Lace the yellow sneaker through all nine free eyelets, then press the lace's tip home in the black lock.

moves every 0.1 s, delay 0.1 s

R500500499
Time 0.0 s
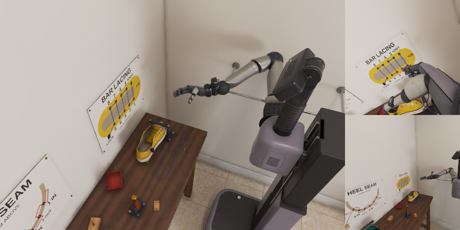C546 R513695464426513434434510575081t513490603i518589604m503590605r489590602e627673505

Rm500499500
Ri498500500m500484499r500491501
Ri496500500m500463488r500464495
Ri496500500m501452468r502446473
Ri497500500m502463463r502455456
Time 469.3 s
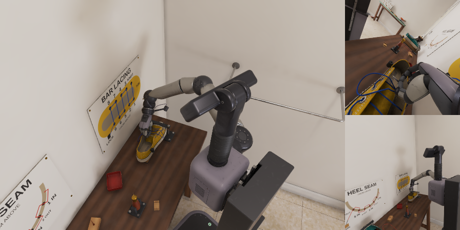C546 R471746446510598482458487410000t515533591i517543592m506538554r492537547e535671456

R506499496
R505499496
R505499496500499498500
R505499497499499496500
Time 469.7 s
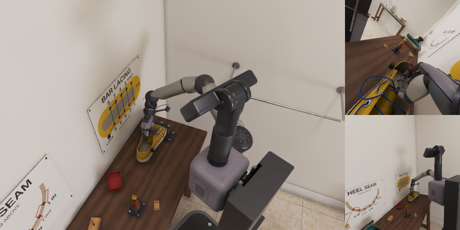C546 R473746445510598482458487410000t515533591i517543592m506538554r492537547e537670456

R505500497497499494500
R504500497496499492500
R503501497495498490500
R502501497494498488500
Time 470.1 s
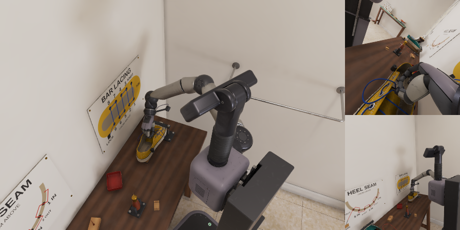C546 R475746445517596478458487410000t515533591i517543592m506538554r492537547e534671456

R502501498494498489500
R503500498495499490500
R504499498496499492500
R504498497497499494500
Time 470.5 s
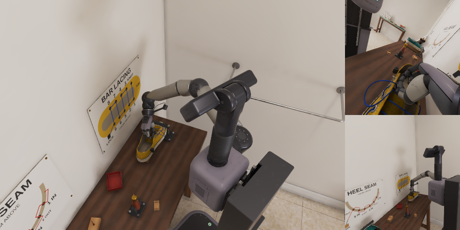C546 R477747444530591472459486410000t515533591i517543592m506538554r492537547e530675454

R503498498498499496500
hold
R501499499500500499500
hold
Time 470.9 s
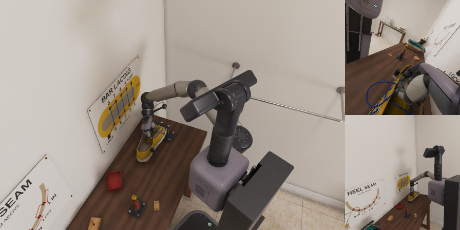C546 R478746444535589471459486410000t515533591i517543592m506538554r492537547e529676454

hold
hold
hold
R500499499502501504500
R500498499504501508500t502515491m500500499
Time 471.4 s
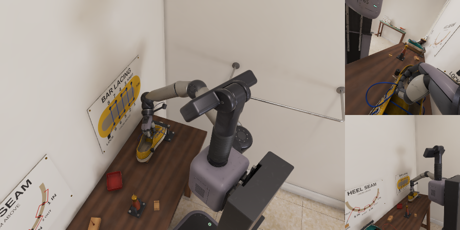C546 R478746444534589471459486410000t515533591i517543592m506538554r492537547e529675454

R500497499504501508500t501510493i501491493m500500501r500499502
Rt500501498i500501498m500499506r500498505
Rt500495500i499508500r500499506
Rt499493500i498509500r500498506
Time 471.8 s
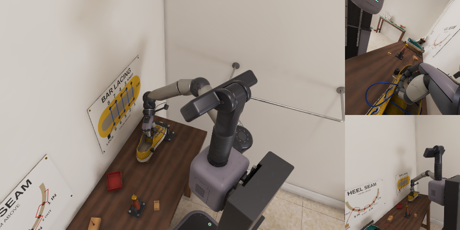C546 R478746444527593474459487410000t515533590i517544591m506537556r492535550e532673455

Ri498508501m499500505r500499504
Rt500497500r500499503
Ri500501500
Rm500500501
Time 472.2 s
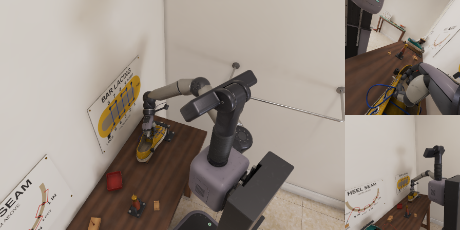C546 R477746444527593474459487410005t514527590i515553591m505536562r492534555e532673455

Ri500499500
hold
hold
hold
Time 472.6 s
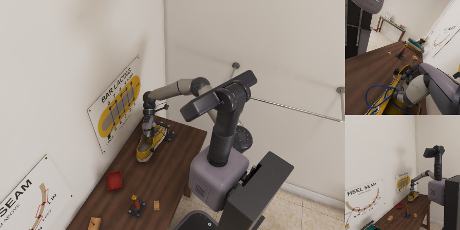C546 R477746444527593474459487410005t515527590i515552592m505536563r492534556e532673455

hold
hold
hold
hold
